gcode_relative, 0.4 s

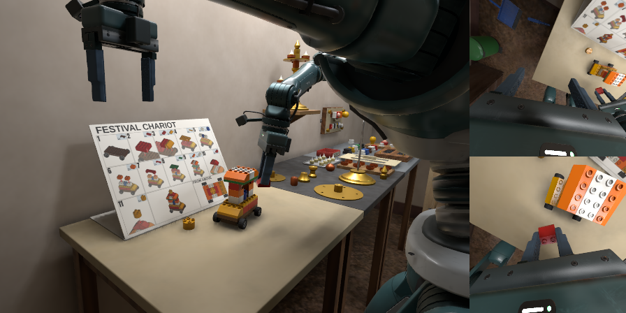R 361 -2 144, 11 13 -99, 70 -71 -1, 30. L 423 332 344, 1 0 -100, 19 -98 0, 88. Base. Camera -24 586 346, 62 -76 -21, -77 -64 3

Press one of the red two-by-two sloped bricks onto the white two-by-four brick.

T1 G91 G1 X10.8 Y-1.0 Z15.7 A0.3 B-0.3 C38.6 S1.0
